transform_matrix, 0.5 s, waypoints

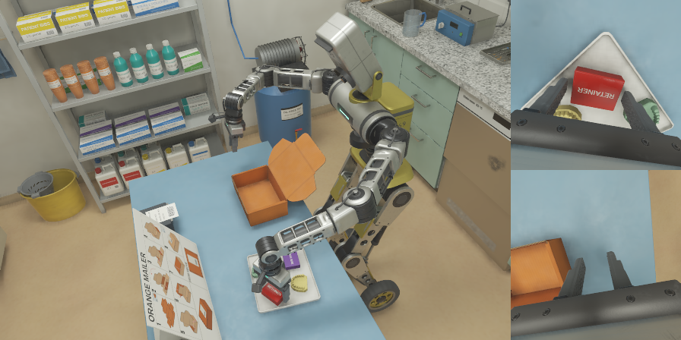R 506 -205 142, 17 0 -99, 0 -100 0, 35. L 560 418 29, 0 0 -100, 49 -87 0, 85. Base. Camera 708 1111 1165, -16 -73 -66, -95 30 -11
right matrix: 0.985 0.000 0.170 0.506 0.000 -1.000 0.000 -0.205 0.170 0.000 -0.985 0.142; gripper: 0.035
left matrix: 0.870 0.492 -0.005 0.560 0.492 -0.870 -0.002 0.418 -0.005 -0.001 -1.000 0.029; gripper: 0.085
base: 0.000 0.000 0.000

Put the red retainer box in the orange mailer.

right matrix: 0.985 0.000 0.171 0.506 0.000 -1.000 0.000 -0.205 0.171 0.000 -0.985 0.142
left matrix: 0.870 0.492 -0.003 0.559 0.492 -0.870 -0.002 0.418 -0.003 0.000 -1.000 0.019; gripper: 0.082
